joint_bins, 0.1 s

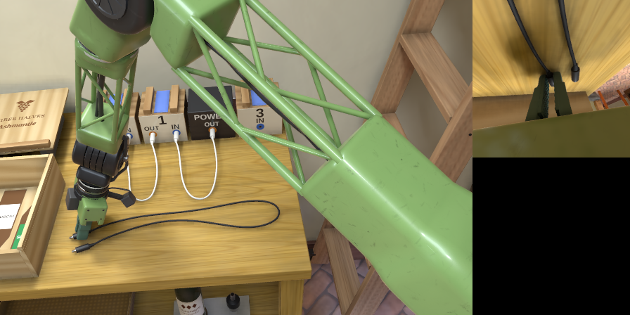R joints -9 56 100 64 24 -120, 910 220 852, 15 39 -91, -94 35 0, 11. Torso joints 750. Base. Camera 141 390 1697, 57 -47 -68, -67 -74 -5

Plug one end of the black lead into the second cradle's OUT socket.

128 124 129 123 129 139 0 128 128 128 128
